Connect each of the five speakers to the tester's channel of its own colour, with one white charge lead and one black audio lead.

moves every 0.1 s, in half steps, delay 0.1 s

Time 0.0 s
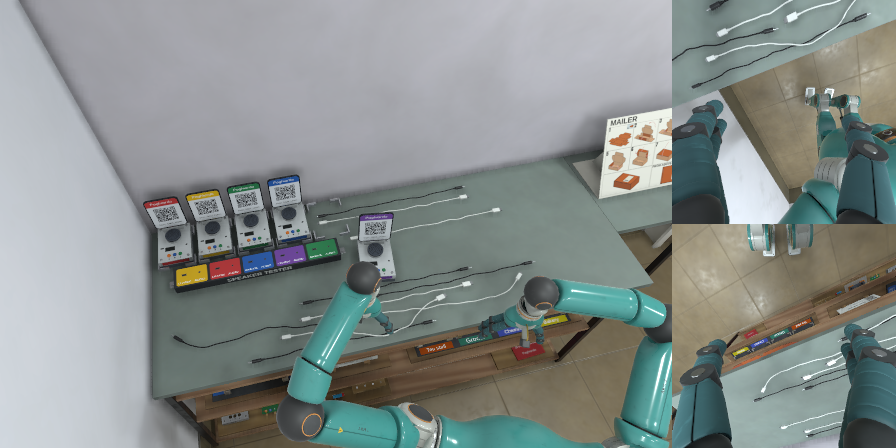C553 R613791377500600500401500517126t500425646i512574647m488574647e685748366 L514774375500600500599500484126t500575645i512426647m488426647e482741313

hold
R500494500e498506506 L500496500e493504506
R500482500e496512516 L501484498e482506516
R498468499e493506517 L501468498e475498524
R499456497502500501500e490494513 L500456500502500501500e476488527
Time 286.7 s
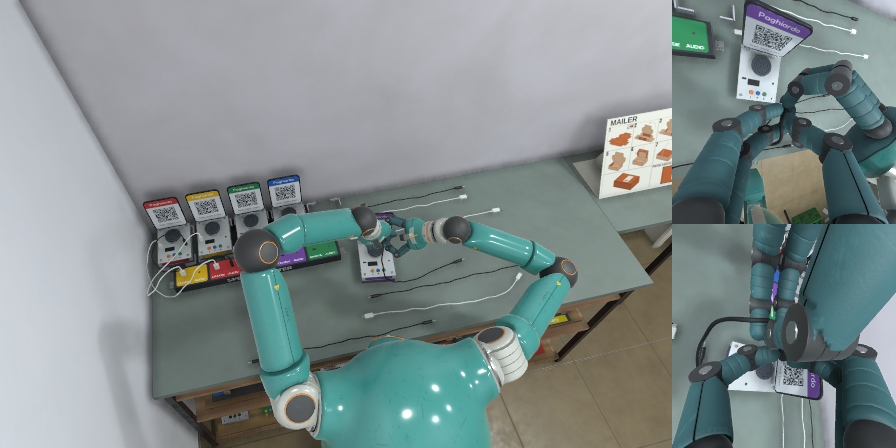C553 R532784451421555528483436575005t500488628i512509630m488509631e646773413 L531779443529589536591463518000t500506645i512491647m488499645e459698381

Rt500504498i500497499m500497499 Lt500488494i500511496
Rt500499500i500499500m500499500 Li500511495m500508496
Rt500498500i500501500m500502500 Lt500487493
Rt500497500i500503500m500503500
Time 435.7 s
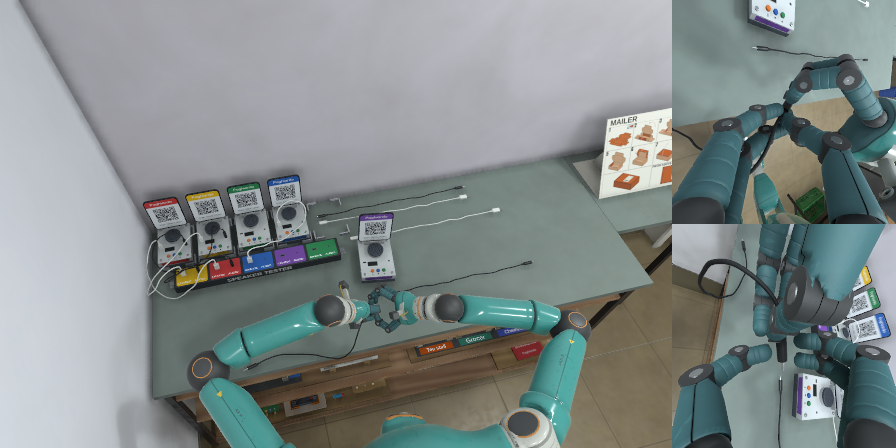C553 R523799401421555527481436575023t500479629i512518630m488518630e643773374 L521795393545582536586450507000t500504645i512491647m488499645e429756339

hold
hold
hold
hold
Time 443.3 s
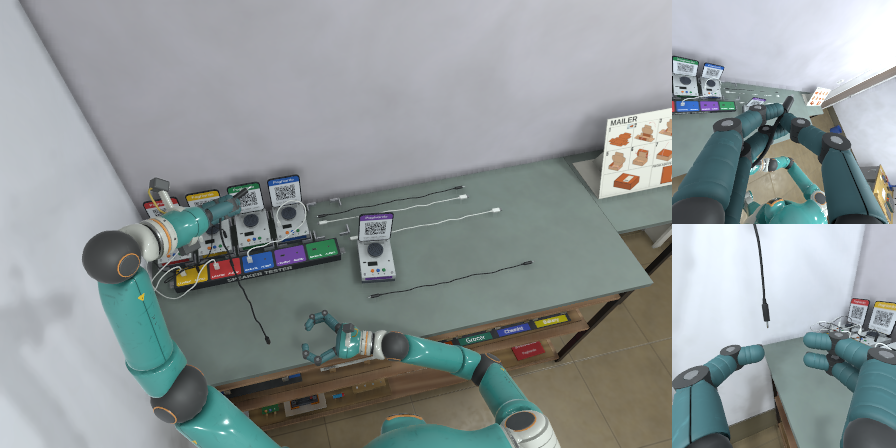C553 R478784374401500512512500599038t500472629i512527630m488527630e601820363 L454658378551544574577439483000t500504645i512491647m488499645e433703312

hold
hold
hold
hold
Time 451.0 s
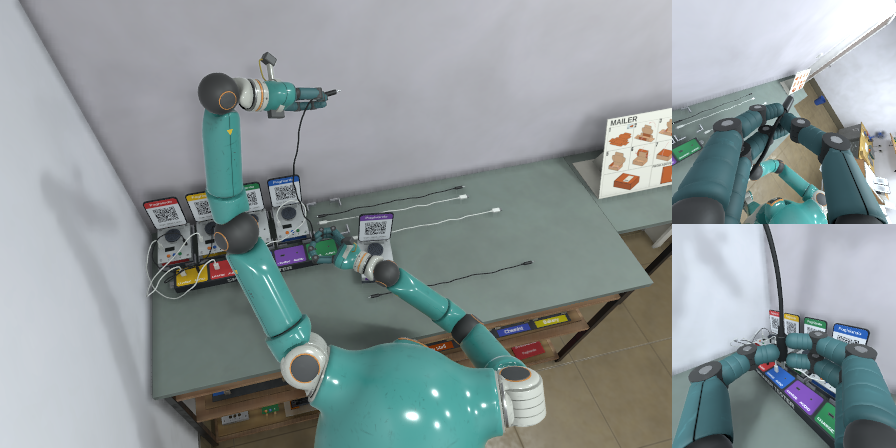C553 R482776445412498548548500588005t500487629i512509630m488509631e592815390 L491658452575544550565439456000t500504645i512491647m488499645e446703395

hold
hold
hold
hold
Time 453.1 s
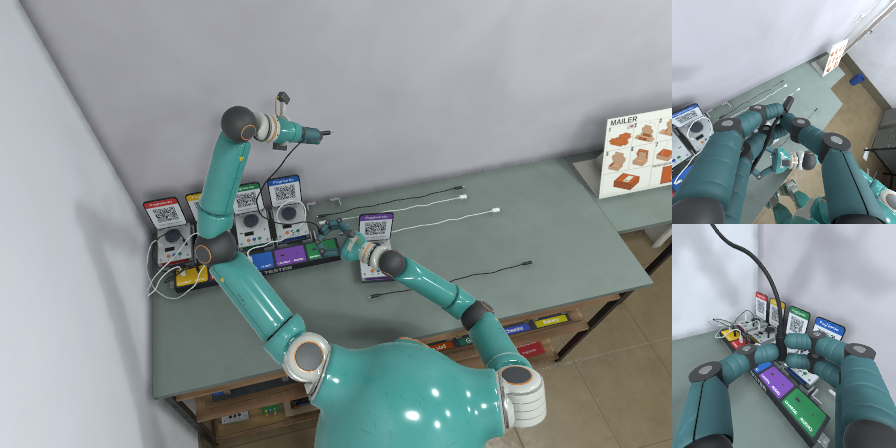C553 R487779452416512552549480585005t500486630i512509631m488509630e598805398 L485700461558564550580467449000t500504645i512491647m488499645e428726400

R505512509506500483500 L485596534501510536500
R506514511506500481500 L485598534501510536500
R505514509507500480500 L486598535501510536500
R503516507508500482500 L484596536498510535500e498516507
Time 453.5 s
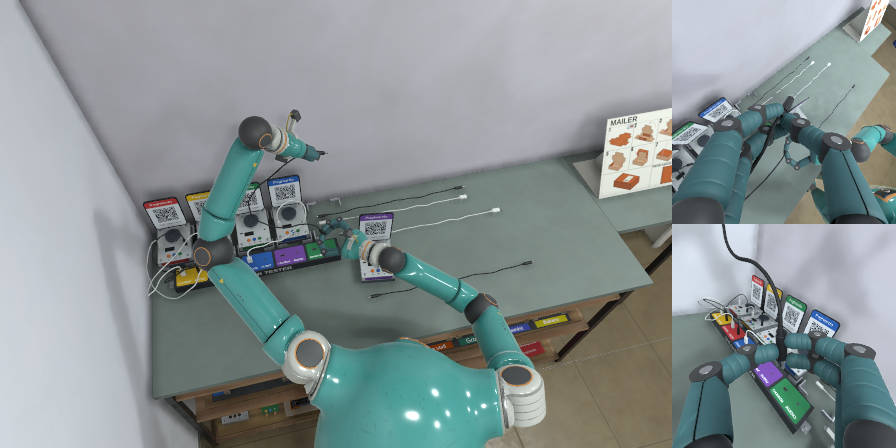C553 R488781453418520553547471583005t500487630i512509631m488509630e600801401 L482719468545576547581487443000t500504645i512491647m488499645e427730401

R503514507506500483500 L485596534496512534500
R504514505506500481500 L485596534496512534500
R504516505506500481500 L486598535496512536500
R502516506506500483500 L486598537496514534500
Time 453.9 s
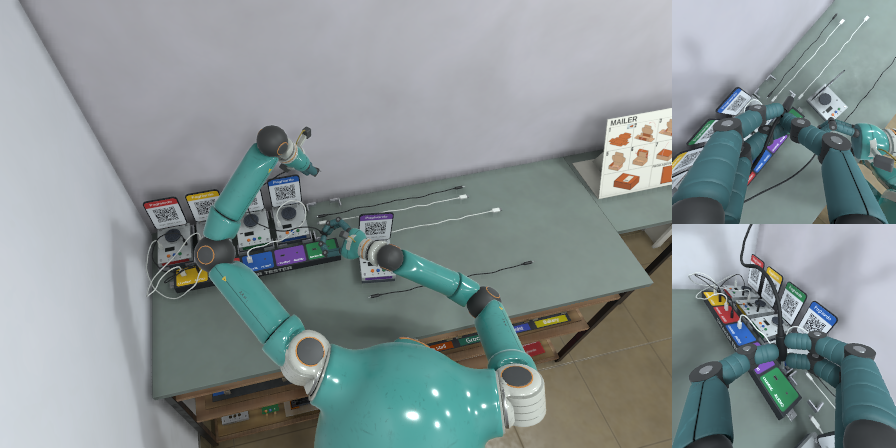C553 R489785455421529555542460582005t500487630i512509631m488509630e601796403 L478741475527586542577507436000t500504645i512491647m488499645e427735403

R502516506507498480500 L486598535493514533500
R501516504507498480500 L486598535493514533500
R501516504506498481500 L486596535491514533500
R501516502504498481500 L486598535491514533500
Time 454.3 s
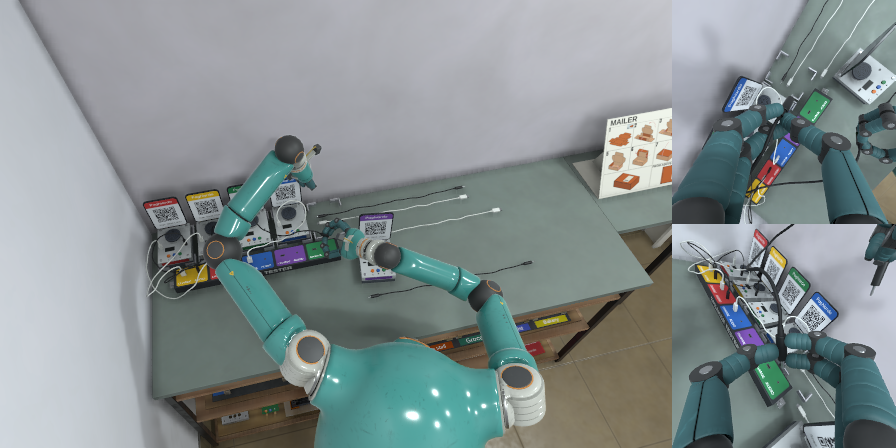C553 R489788456426537556535450579005t500487630i512509631m488509630e601791405 L475762483508593536566522428000t500504645i512491647m488499645e430740408

R501516502506498481500 L488598537491514531500
R501518502506496483500 L486598535488514530500
R501518502506496481500 L486598535486516531500
R501516502504496481500 L487600535486516531500
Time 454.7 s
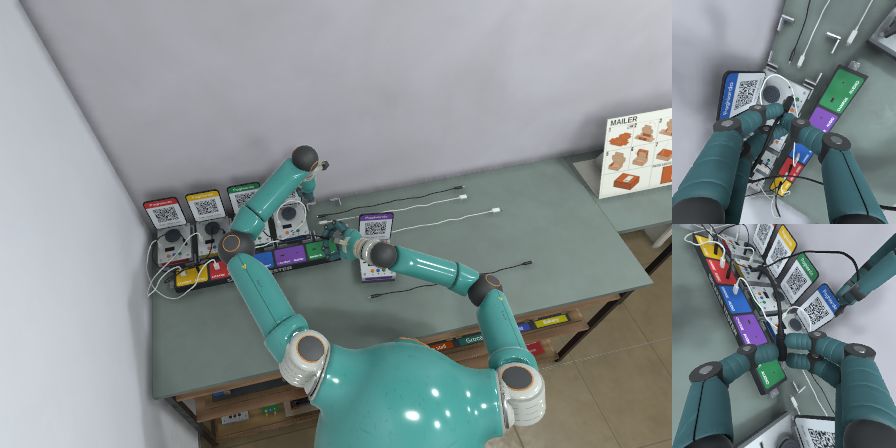C553 R489792457430545556525442578005t500487630i512509631m488509630e600787407 L471784491489595528551530419000t500504645i512491647m488499645e437747415

R500516500504496481500i500496498m500496499 L487598535487514527500
R501518502504496481500 L489596532487510522500
R498516501504498488500 L491578523494506513500
R500516500503498492500 L494556513
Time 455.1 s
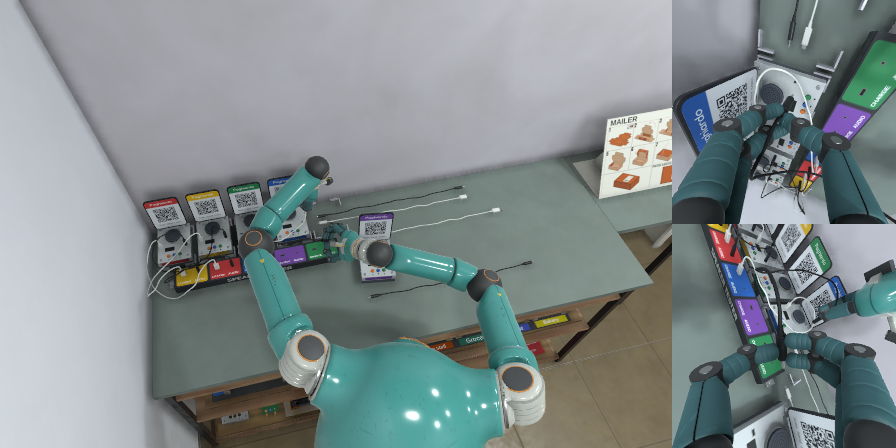C553 R490797457436553556514437576005t500487630i512509631m488509631e598782409 L468809499471594519535529411000t500504645i512491647m488499645e449757423

R499510498 L496530506501500502500
hold
hold
hold
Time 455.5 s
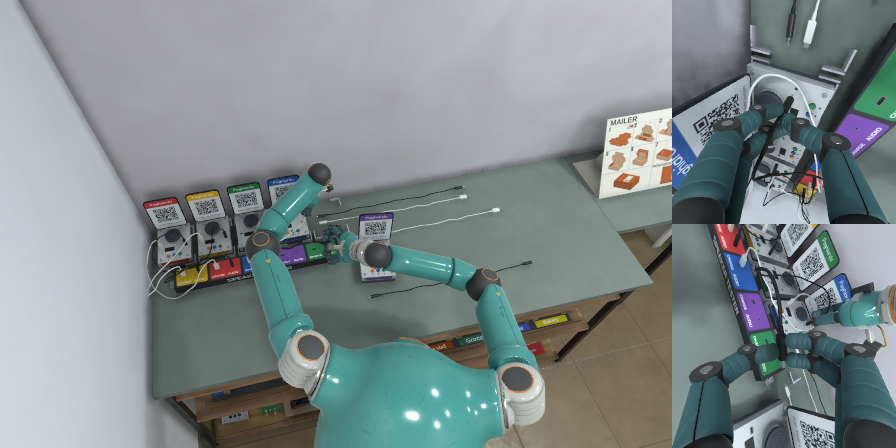C553 R490799457437554556512435575005t500487630i512509631m488509631e598782409 L467814501470593520534530411000t500504645i512491647m488499645e450759423

hold
hold
hold
L499500498
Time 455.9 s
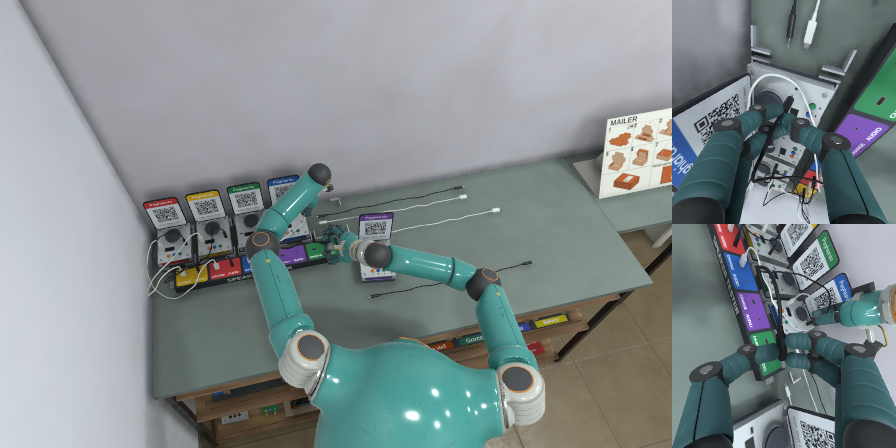C553 R490799457437554556512436576005t500487630i512509631m488509631e598782409 L467814501470593520534530411000t500504645i512491647m488499645e449759423

hold
hold
hold
hold
L482496503501500497500
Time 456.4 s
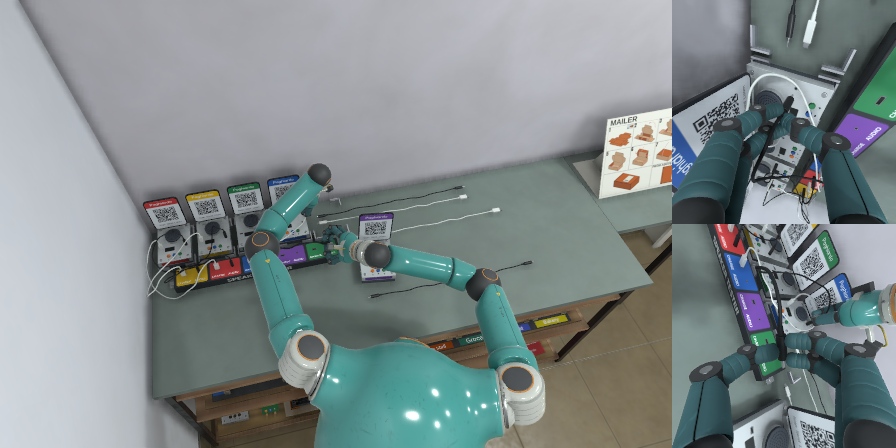C553 R490799457437554556512436576005t500487630i512509631m488509631e598782409 L467814500470593520534530411000t500504645i512491647m488499645e449759423

L465494503
R500500500 L469506503
L485524501499500498500
L494532502
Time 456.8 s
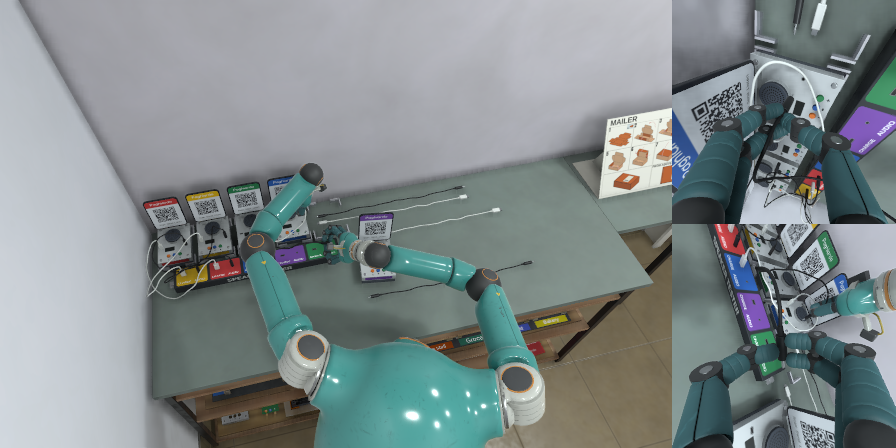C553 R490799457437554556512436576005t500487630i512509631m488509631e598782409 L461815501472594520535530411000t500504645i512491647m488499645e446759422

L500530500
R500500500 L506522498
L510512498
L519504499
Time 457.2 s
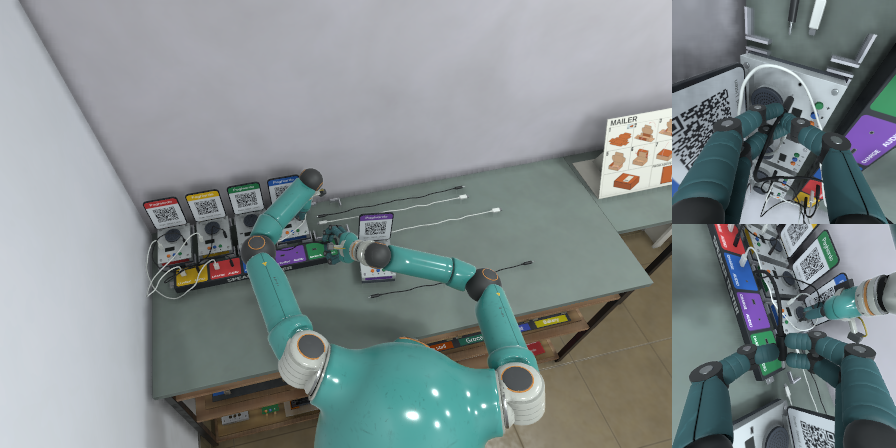C553 R490799457437554556512436576005t500487630i512509631m488509631e598782409 L462821501472594520535529411000t500504645i512491647m488499645e447762422

L525500497
L525498497
L523500498
L515500499
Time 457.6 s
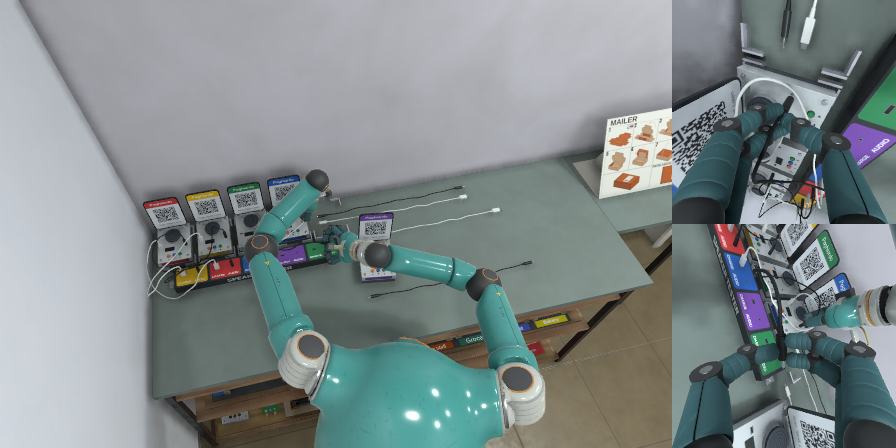C553 R490799457437554556512436576005t500487630i512509631m488509631e598782409 L466821500472594520535529411000t500504645i512491647m488499645e448762423

L504498499
L492496501
L487496501
L490498502
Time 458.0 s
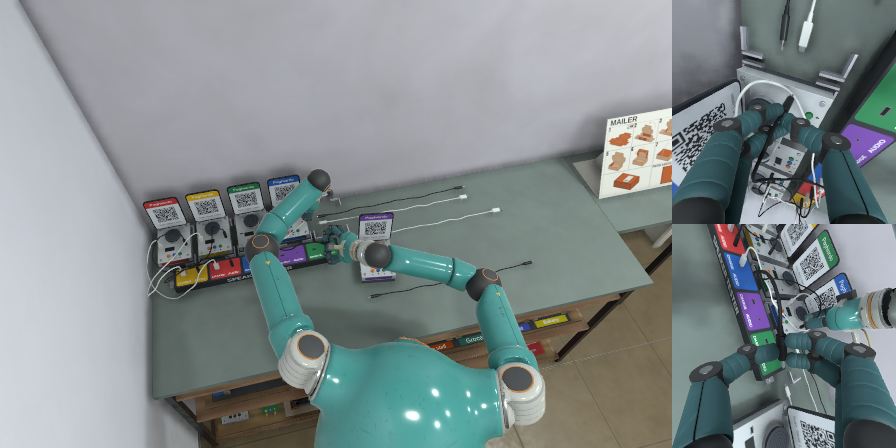C553 R490799457437554556512436576005t500487630i512509631m488509631e598782409 L467820500472594520535529411000t500504645i512491647m488499645e449762423

hold
hold
hold
hold
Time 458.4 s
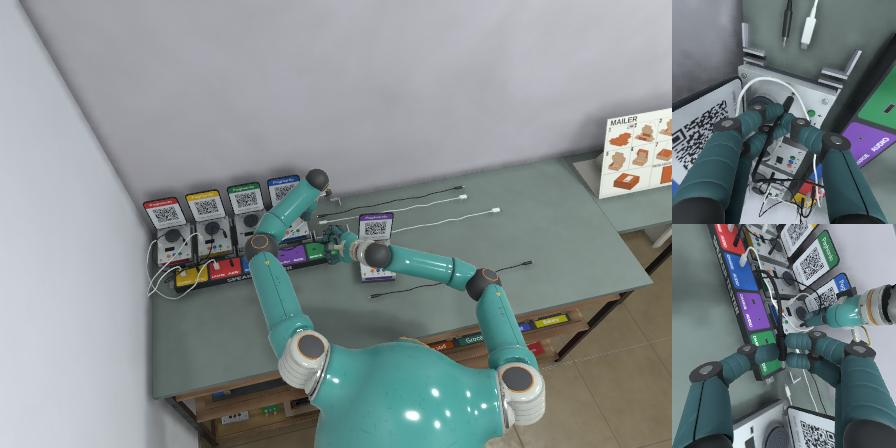C553 R490799457437554556512436576005t500487630i512509631m488509631e598782409 L466820500472594520535529411000t500504645i512491647m488499645e448762423

Rt500506496i500497498m500495497
L500504500501500502500
L500510500500500504500
L497512499500500504500
L497510499
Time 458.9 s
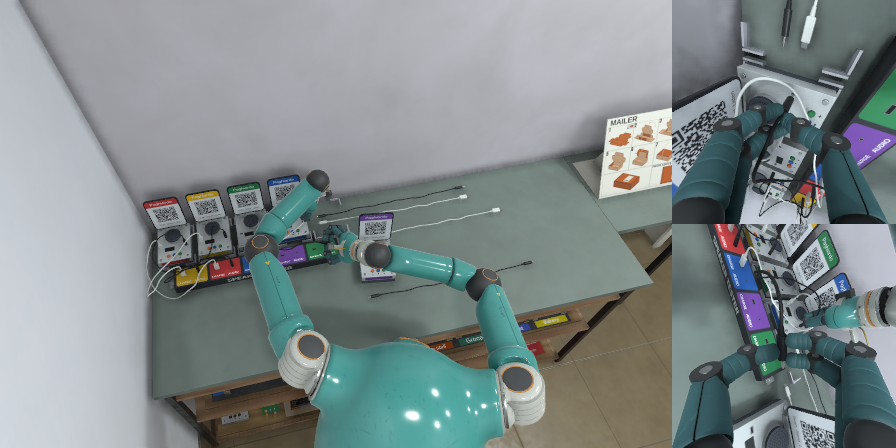C553 R490799457437554556512436576005t500487630i512509631m488509631e598782409 L466821500471593520534530411000t500504645i512491647m488499645e449762423

L500510500
L500514500
L500514500
L500510500
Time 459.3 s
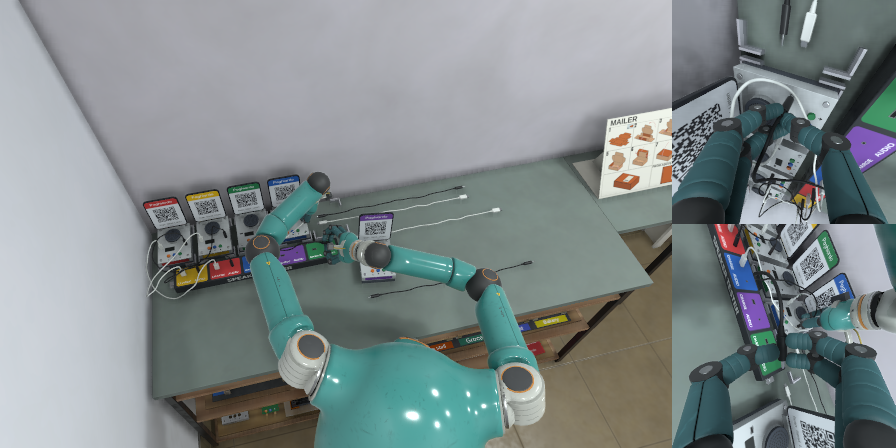C553 R490799457437554556512436576005t500487630i512509631m488509631e598782409 L465823500470593520534530411000t500504644i512491647m488499645e449763423

L500506500
hold
hold
L500508500
L499512498
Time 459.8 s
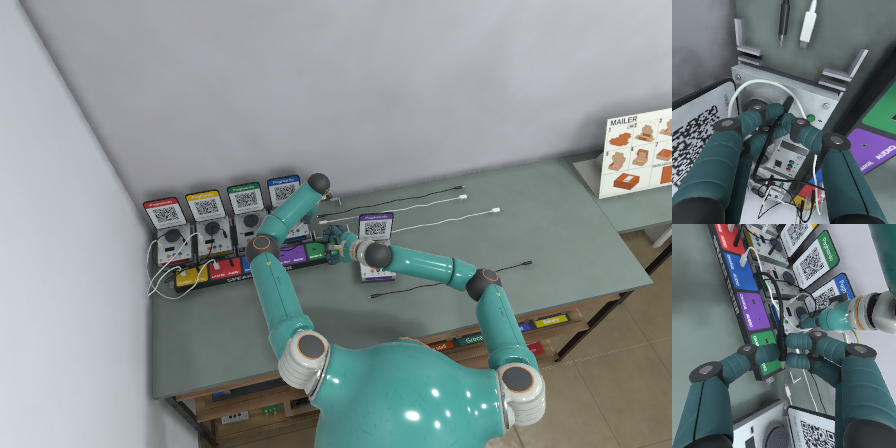C553 R490799457437554556512436576005t500487630i512509631m488509631e598782409 L465824500470593520534530411000t500504644i512491647m488499645e449764423

L499516498
L499518498
L499520498
L499520498
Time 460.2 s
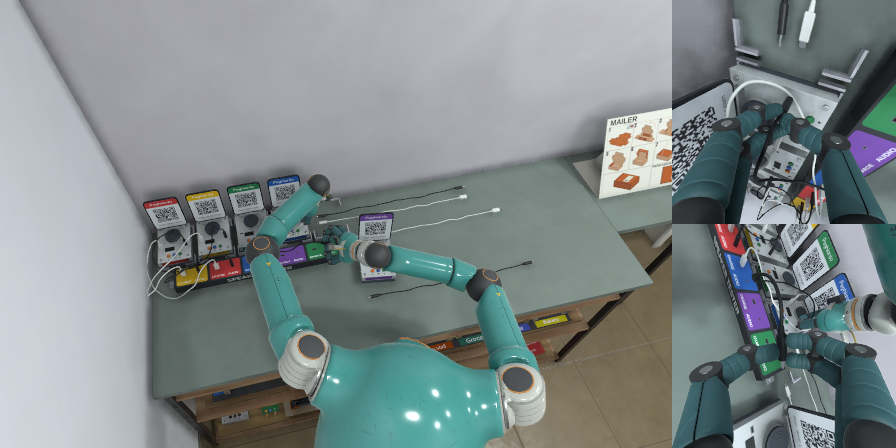C553 R490799457437554556512436576005t500487630i512509631m488509631e598782409 L465825500470593521534531411000t500503644i512490647m488499645e449764423

L499520498498502501500
hold
L497518499498500501500
hold
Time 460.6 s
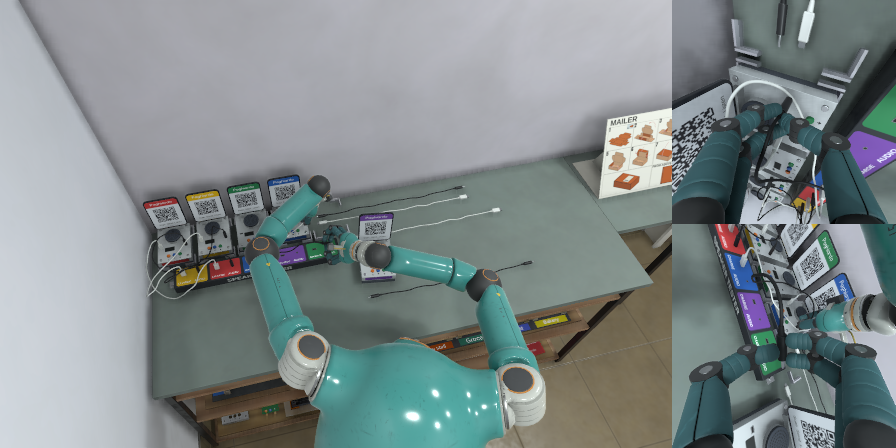C553 R490799457437554556512436576005t500487630i512509631m488509631e598782409 L465825500469593521534531411000t500502644i512490647m488499645e448764423

L499520498
L499522498
L497526499
L497528497
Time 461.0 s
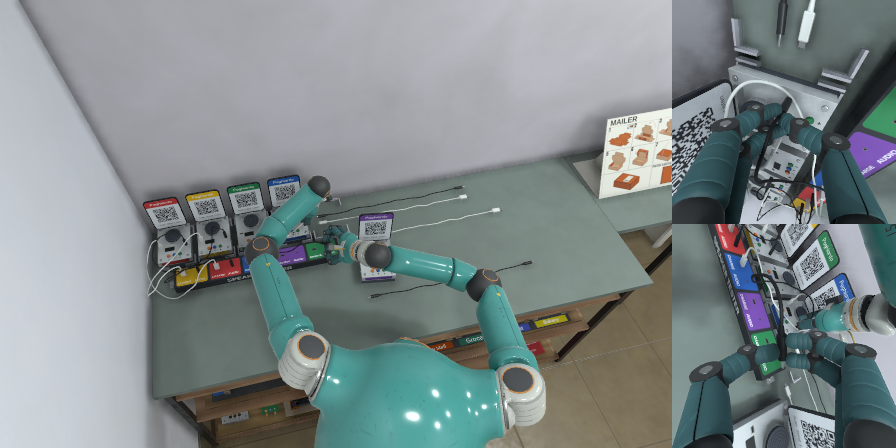C553 R490799457437554556512436576005t500487630i512509631m488509631e598782409 L465826500469593521534532411000t500502644i512490647m488499645e448765423

L497526497
Li500520492
L497526497t500484491m500513493
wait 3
L497518499
L497510499
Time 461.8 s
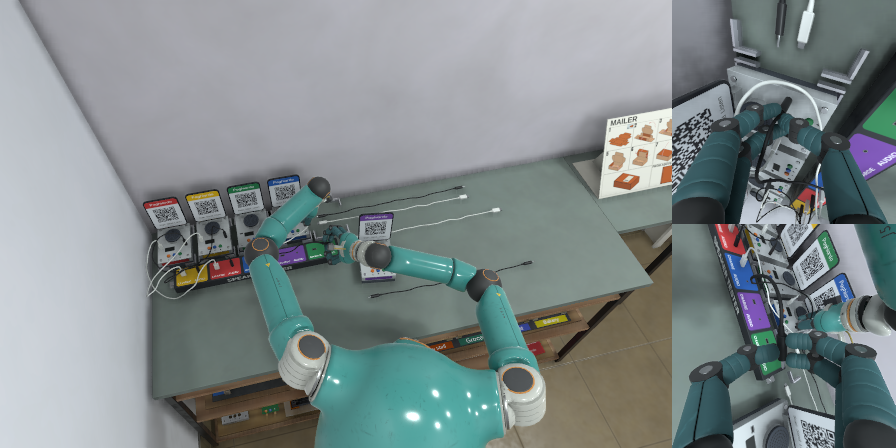C553 R490799457437554556512436576005t500487630i512509631m488509631e598782409 L465826500470593522534532412000t500502643i512489647m488499645e448765422

L499502498
L500496500
L500496500
hold
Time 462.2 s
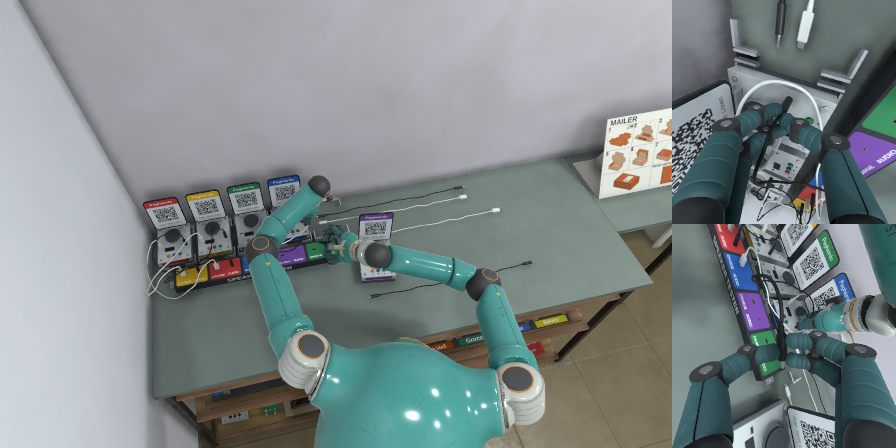C553 R490799457437554556512436576005t500487630i512509631m488509631e598782409 L466826500469593521534531411000t500503644i512490647m488499645e448764423

hold
Lt500482489
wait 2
L501504497
L501508497t500483490
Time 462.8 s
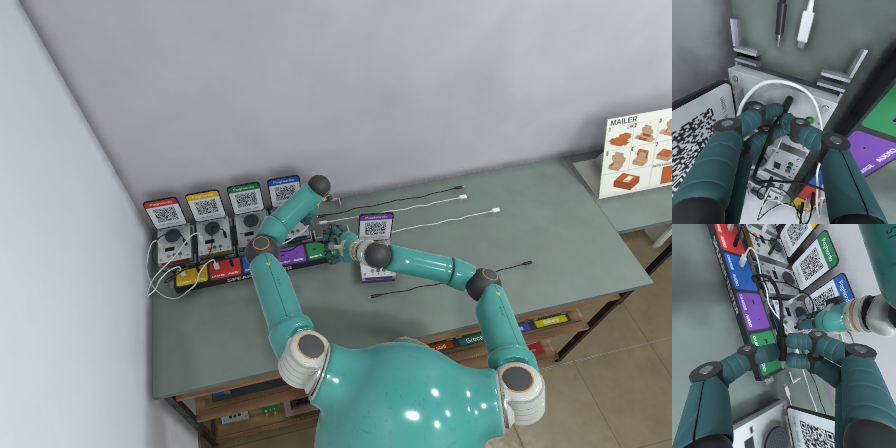C553 R490798457437554556512435576005t500487630i512509631m488509631e598782409 L465825500469593520534531411000t500503644i512491647m488499645e448764423

Lt500491493i500512494m500505496
Lt500506499i500499498m500491500
Rt500505497i500495497 L500506500t500516501i500491499m500482501
Lt500518502i500489500m500482502
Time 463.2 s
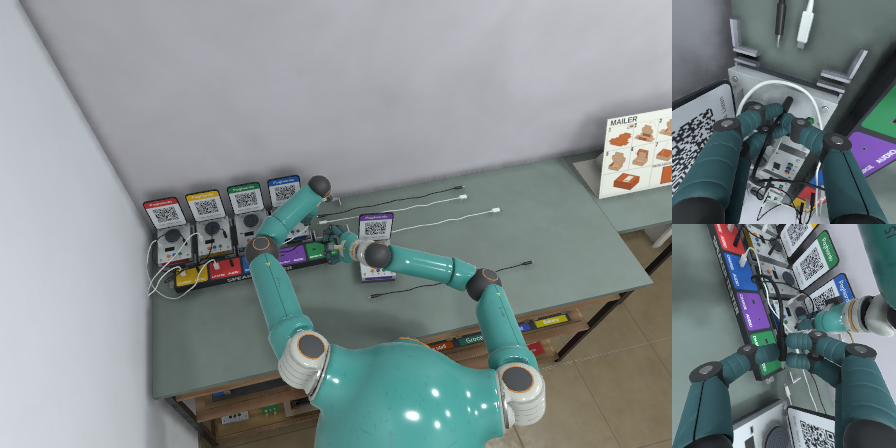C553 R490799457437554556512436576005t500487630i512509631m488509631e598782409 L466826500469593521534531411000t500504643i512490647m488498644e448764423

Lt500517502i500489500
Lt500507501i500494501
Lt500501500i500498500
Li500501500
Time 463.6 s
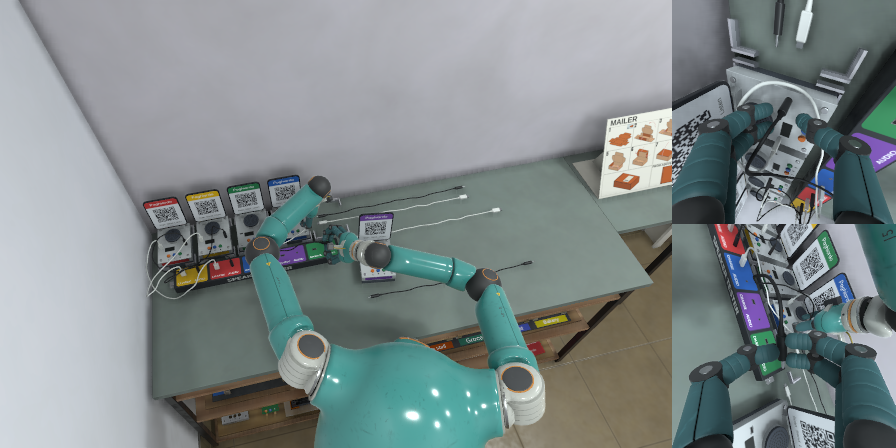C553 R490799457437554556512436576005t500487630i512509631m488509631e598782409 L466826500469593520534531411025t500523645i512479646m488481646e449765423

Li500501500
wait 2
L500492500
L503480501
L510468505
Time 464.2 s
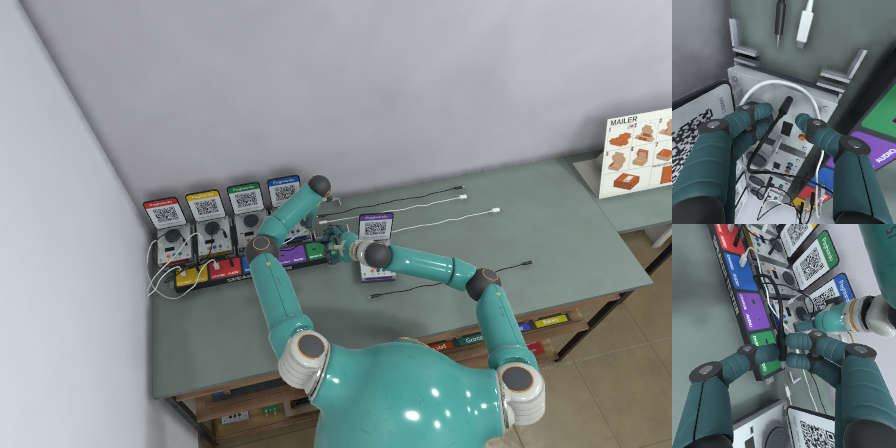C553 R490799457437554556512436576005t500487630i512509631m488509631e598782409 L466824500469593520534531411024t500521645i512480647m488480646e449764423

L521462509
L531458514
L535454514t500497500i500503500m500503500
L528446513501498497500t500495499i500504499m500503499
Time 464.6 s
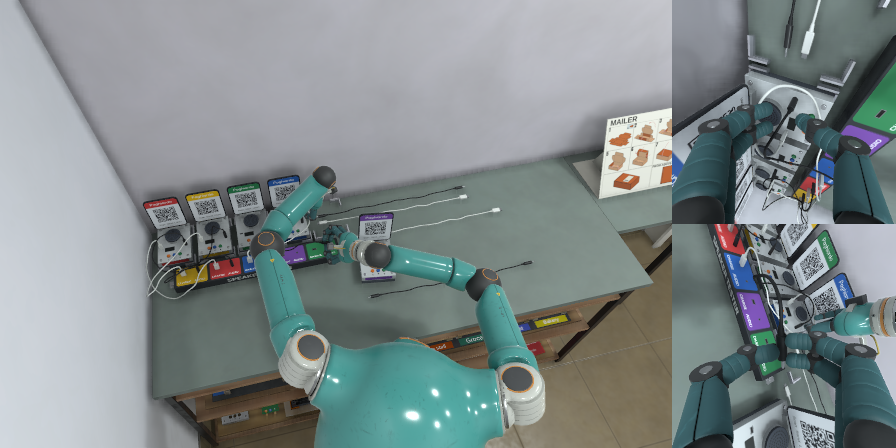C553 R490799457437554556512436576005t500487630i512509631m488509631e598782409 L472815503469593520534530411023t500521645i512480647m488481646e454760425

L516440509502494493500t500497500i500503500m500502500
L504448500502486482500t500495498i500504499m500504499
L496460495505478474500t500488496i500509497m500510497
L490466495504476471500t500498500i500502500m500502500
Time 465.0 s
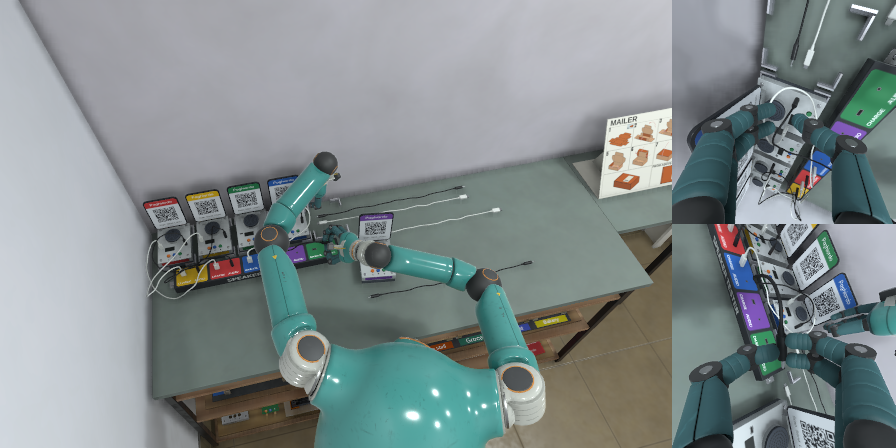C553 R490799457437554556512436576005t500487630i512509631m488509631e598782409 L474805503477595520543528414015t500516644i512484646m488484646e456756425

L489466493501476470500t500504502i500498501m500498501
L488466492501474470500
L490468491500474472500
L488470492498476471500
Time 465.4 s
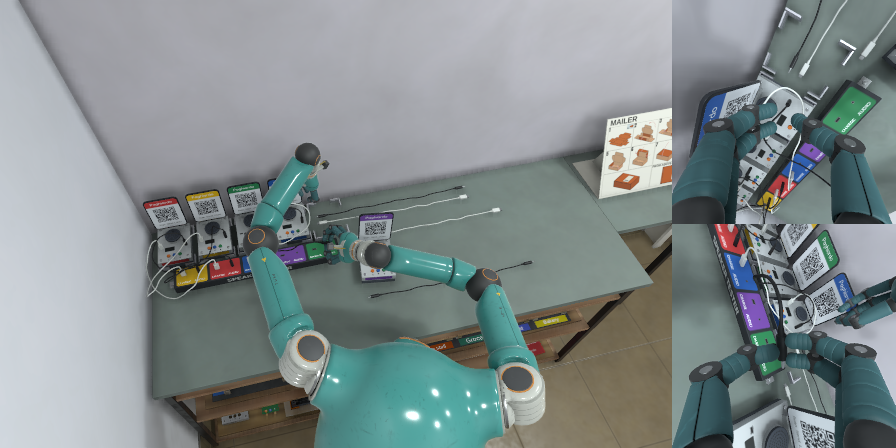C553 R490799457437554556512436576005t500487630i512509631m488509631e598782409 L472796501497598519566516427016t500518645i512484646m488484646e448753422

L488470490498476471500
L487470488496476472500
L487468488495474470500
L487470488493474471500
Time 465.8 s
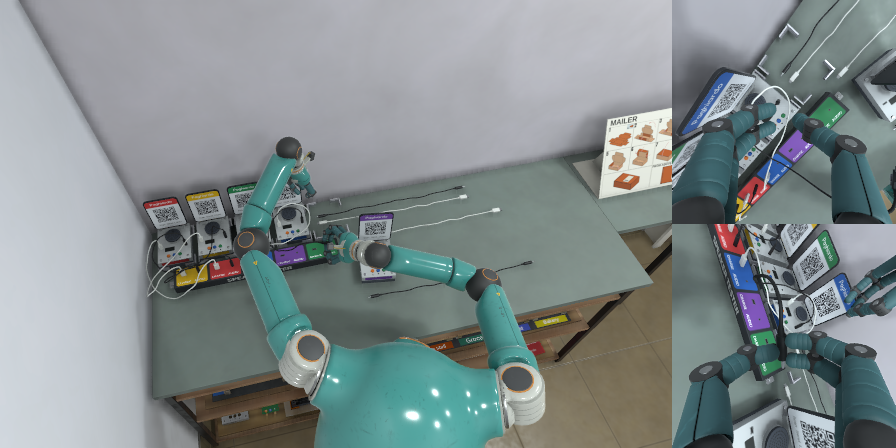C553 R490799457437554556512436576005t500487630i512509631m488509631e598782409 L470790499514598517579500438017t500518645i512483646m488484646e444752420

L486470486491476471500
L486472486489476472500
L485472484489476472500
L487474483487478473500
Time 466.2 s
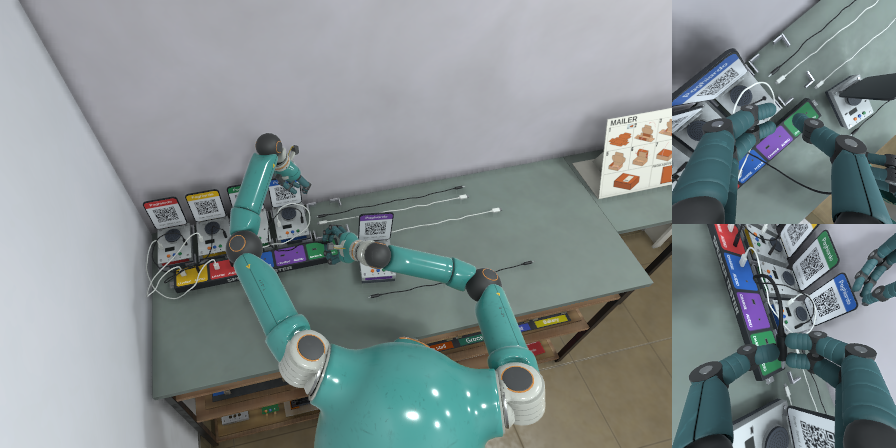C553 R490799457437554556512436576005t500487630i512509631m488509631e598782409 L468783496532594515587478455017t500518645i512483646m488484646e439751418

R499498503 L485474482486478473500
R491490521 L487474482485478471500
R481478541 L486476480483478472500
R474468561 L487478477481478473500
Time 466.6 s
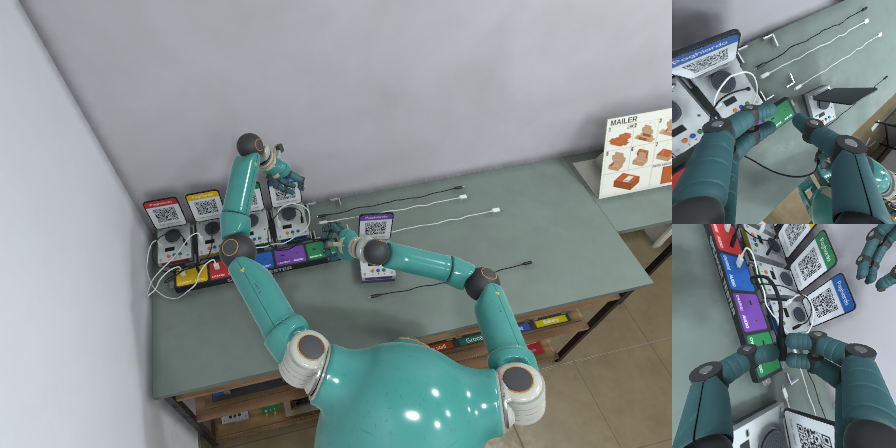C553 R488797460437554556512436576005t500487630i512509631m488509631e597781409 L465777492549586512585455474017t500518645i512483646m488484646e435751415

R470460573 L489478476481480473500
R470458578499500498500e437456503 L490482474481482473500
R469460576 L493486471482482475500
R474468561 L499496470485486482500
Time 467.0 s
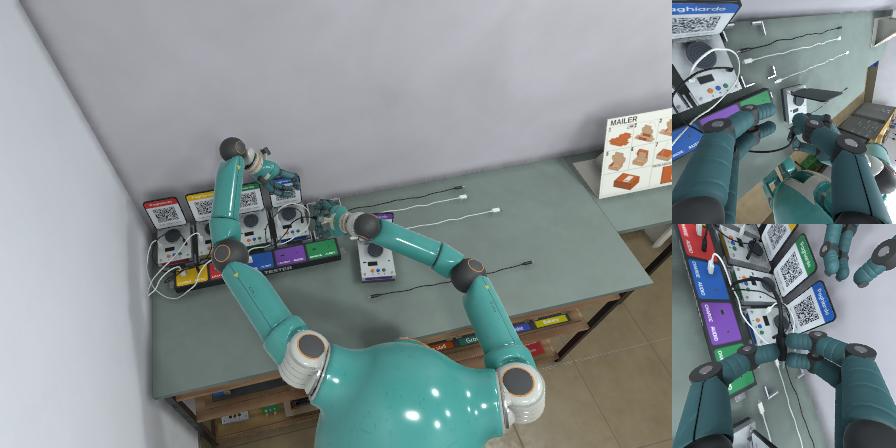C553 R482789476437555555511436576005t500487630i512509631m488509631e586771410 L463772486564576509577436494017t500518645i512483646m488484646e431752412

R482472543 L506502472491492488500
R492488524 L508506482496498495500
hold
L502500499
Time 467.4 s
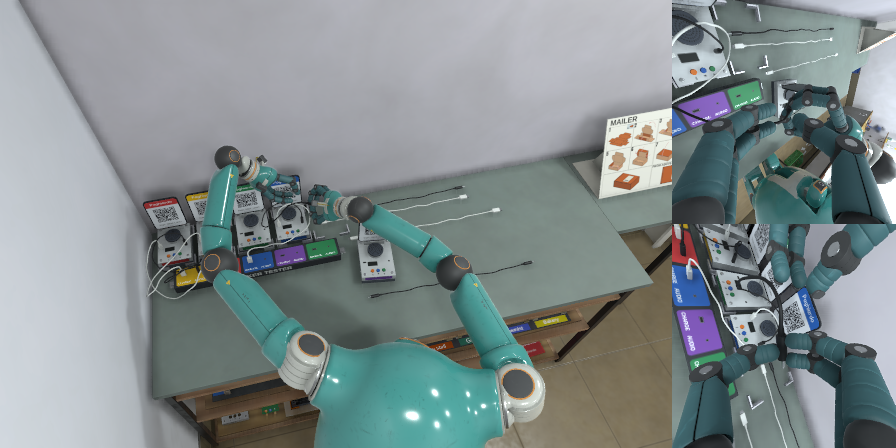C553 R479784484437555556511436576005t500487630i512509631m488509631e575765409 L464772481569572508572431502017t500518645i512483646m488484646e425755407

hold
Ri500496498m500495496
hold
hold
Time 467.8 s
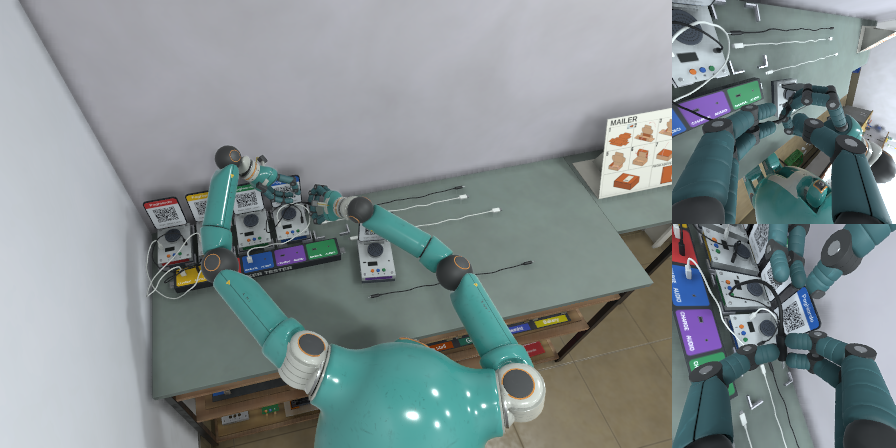C553 R479784484437554556512436576005t500487630i512509631m488509630e575765409 L464772481569572508572431502017t500518645i512483646m488484646e425755407

hold
hold
hold
hold
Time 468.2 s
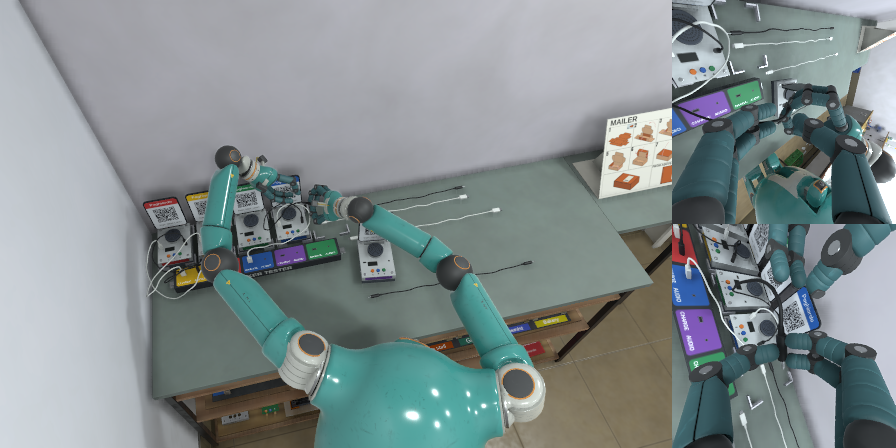C553 R479784484437554556512436576005t500487630i512509631m488509630e575765409 L464772481569572508572431502017t500518645i512483646m488484646e425755407

hold
hold
hold
L519510510510510509500
Rm500496498 L538520516519518516500
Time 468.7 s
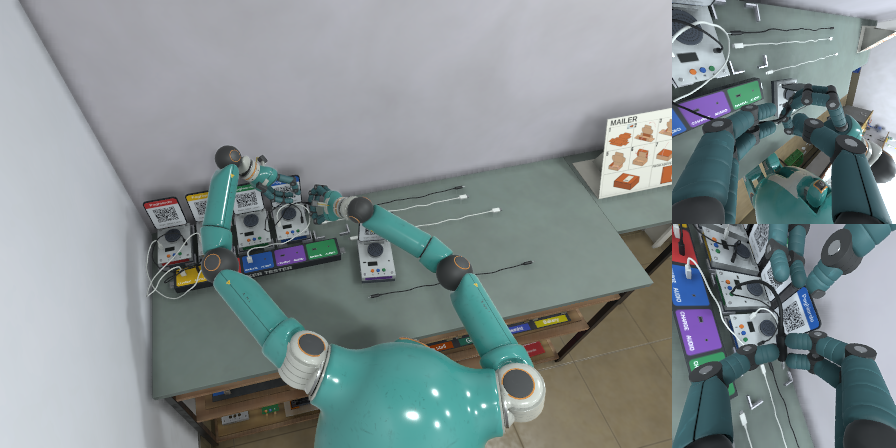C553 R479784484437554556512436576005t500487630i512509631m488509630e575765409 L464772482568573508573432500017t500518645i512483646m488484646e426755407

L538518511522522519500
L524512502522522519500e498492494
L512510487519518516500
L506512476515512511500
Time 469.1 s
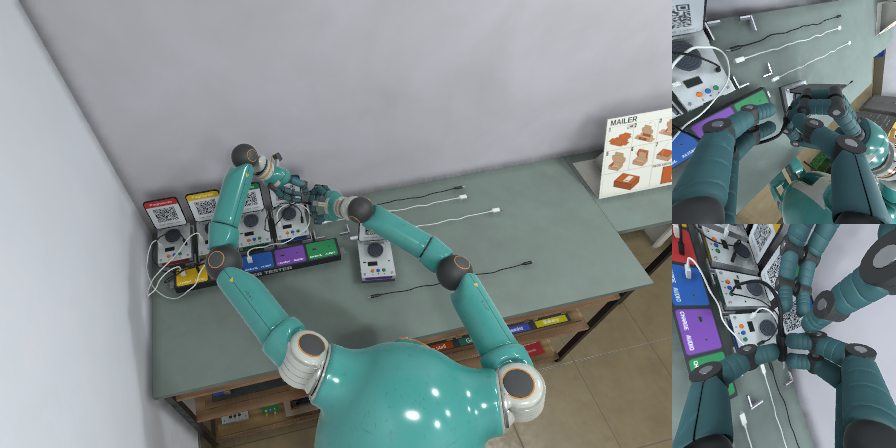C553 R479784484438554556512436576005t500487630i512509631m488509630e575765409 L471776484560580510580443480017t500518645i512483646m488484646e426754408

L509514477508506505500
L510510481
L508508488
L505506496
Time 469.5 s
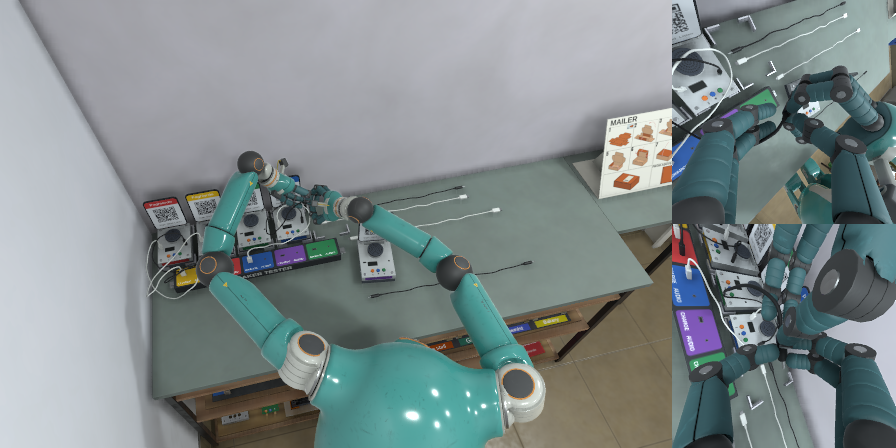C553 R479784484437554556512436576005t500487630i512509631m488509630e575765408 L473779479556582512581449471017t500518645i512483646m488484646e422754404

L504504499
hold
hold
Lt500496500i500504500m500504500
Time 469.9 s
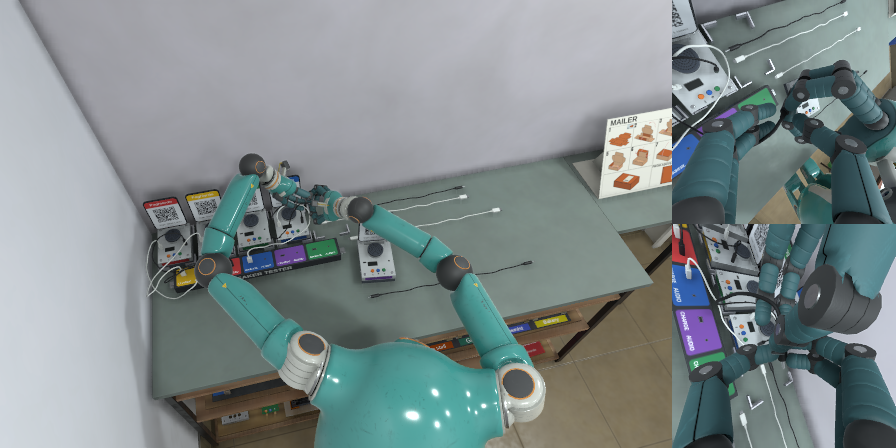C553 R479784484437554556512436576005t500487630i512509631m488509630e575765408 L473780478556582512581449472017t500518645i512483646m488484646e421755403

Lt500495500
Lt500495500i500505500m500505500
Lt500495500i500505500m500505500
Lt500495500i500505500m500505500
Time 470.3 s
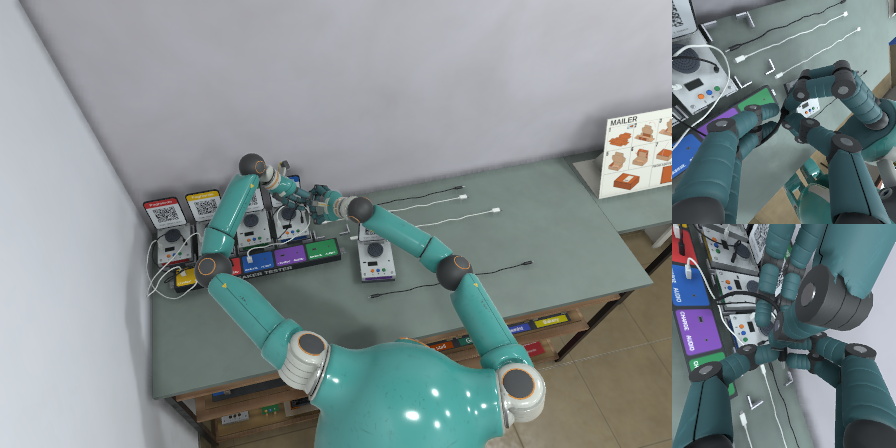C553 R479784484437554556512436576005t500487630i512509631m488509630e575765408 L473780478556582512581449472009t500513646i512487646m488487646e421755403

Lt500495500i500505500m500505500
Lt500495500i500505500m500505500
Lt500495500i500505500m500505500
Lt500499500i500500499m500505500
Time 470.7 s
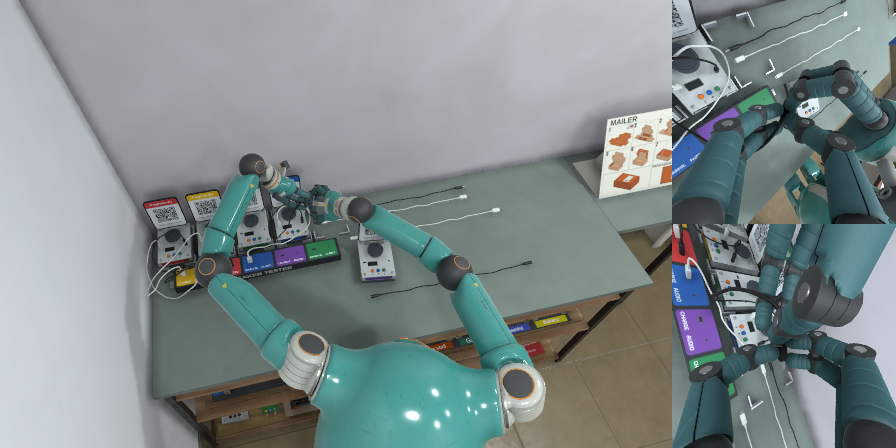C553 R479784484437554556512436576005t500487630i512509631m488509630e575765408 L473779478556582512581449472000t500509646i512491647m488492647e421755403

Li500500499m500506499
L500500500m500506500
Lt500493497i500506498m500503498
Lt500485493i500512496m500507496
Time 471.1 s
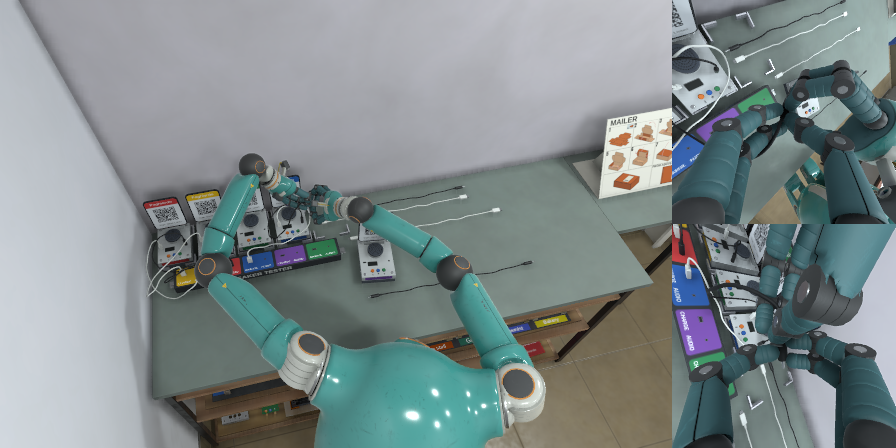C553 R479784484437554556512436576005t500487630i512509631m488509630e575765408 L473779478556582512581449472000t500509646i512491647m488497647e421755403

Lt500478488i500517492m500512492
Lt500478488i500518492m500513493
Lt500485492i500513494m500508496
Lt500492496i500509497m500503499
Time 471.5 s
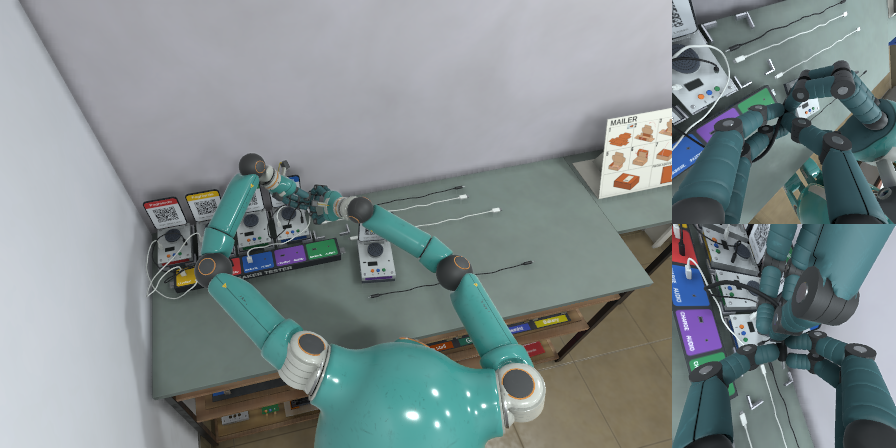C553 R479784484437554556512436576005t500487630i512509631m488509630e575765408 L473779478556582512581449472000t500505645i512492647m488499645e421755403

hold
hold
Lt500491496
Rt500502499i500498499m500498499
Rt500501500i500499500m500499500
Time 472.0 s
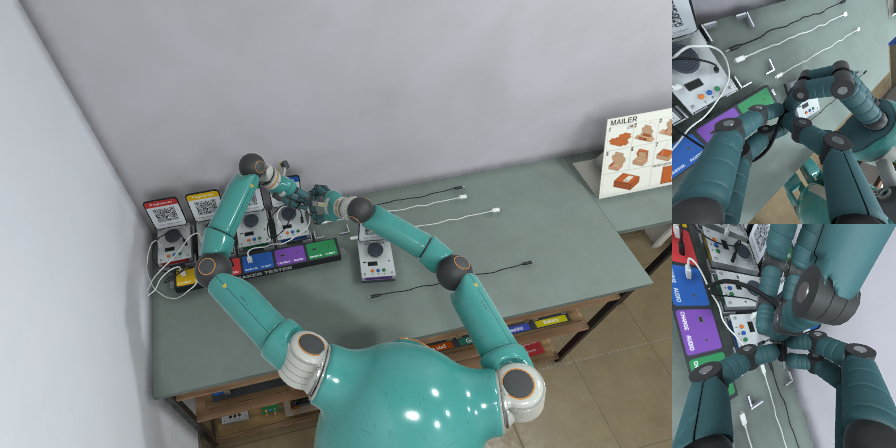C553 R479784484437554556512436576005t500487630i512509631m488509630e575765408 L473779478556582512581449472000t500506645i512492647m488499645e421755403

Rt500498500i500502500m500502500
Rt500497500i500503500m500503500
Rt500496500i500505500m500504500
Rt500492500i500510500m500509500
